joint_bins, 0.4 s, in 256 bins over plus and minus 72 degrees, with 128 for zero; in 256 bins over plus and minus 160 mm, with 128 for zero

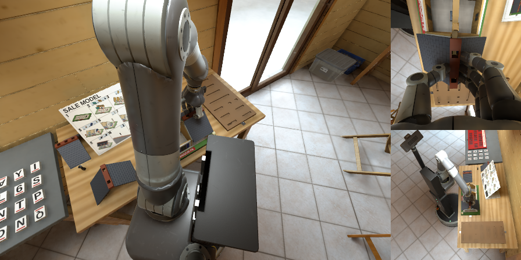R joints 95 12 3 124 -8 47 -62, 55 -436 175, 6 -6 -100, 69 -72 8, 16, tips 0 -24 175, 30 15 178, 0 15 178, -30 15 178. Torso joints 768. Base. Head -80 57. Camera -48 86 811, 9 -54 -83, -99 -17 0

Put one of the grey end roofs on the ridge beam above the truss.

128 131 128 129 130 124 129 2 128 128 128 128 128 128 128 128 128 128 128 128 128 128 128 128 128 128
